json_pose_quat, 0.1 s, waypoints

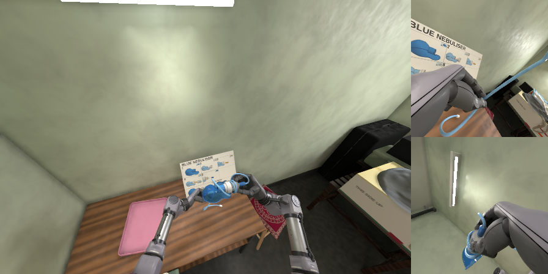R 563 -91 519, -41 84 36, 90 30 32, 26, tips 15 25 125, 22 65 125, 5 68 126, -12 43 56, -28 40 51. L 628 20 253, 1 -96 -29, -100 -3 3, 0, tips 14 -37 126, 21 -53 126, 5 -51 127, -12 -43 56, -28 -40 51. Base. Head 6 40. Camera 245 9 1028, 76 8 -64, 10 -99 0
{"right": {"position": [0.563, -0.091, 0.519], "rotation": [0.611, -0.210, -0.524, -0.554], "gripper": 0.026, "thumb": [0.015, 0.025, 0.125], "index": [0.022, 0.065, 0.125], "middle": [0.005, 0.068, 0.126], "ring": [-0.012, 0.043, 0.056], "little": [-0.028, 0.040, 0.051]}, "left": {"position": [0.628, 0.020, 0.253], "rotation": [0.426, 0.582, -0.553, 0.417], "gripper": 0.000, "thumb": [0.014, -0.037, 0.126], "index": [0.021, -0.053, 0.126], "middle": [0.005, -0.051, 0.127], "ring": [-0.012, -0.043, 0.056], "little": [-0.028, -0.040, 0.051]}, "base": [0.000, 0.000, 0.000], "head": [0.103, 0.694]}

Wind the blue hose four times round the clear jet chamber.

{"right": {"position": [0.506, -0.120, 0.457], "rotation": [0.702, -0.225, -0.509, -0.444], "gripper": 0.012, "thumb": [0.019, 0.062, 0.111], "index": [0.021, 0.048, 0.119], "middle": [0.005, 0.049, 0.118], "little": [-0.027, 0.039, 0.052]}, "left": {"position": [0.625, 0.034, 0.223], "rotation": [0.344, 0.590, -0.622, 0.383], "thumb": [0.016, -0.055, 0.120], "index": [0.020, -0.045, 0.123], "middle": [0.005, -0.043, 0.123], "little": [-0.027, -0.039, 0.051]}, "head": [0.101, 0.694]}
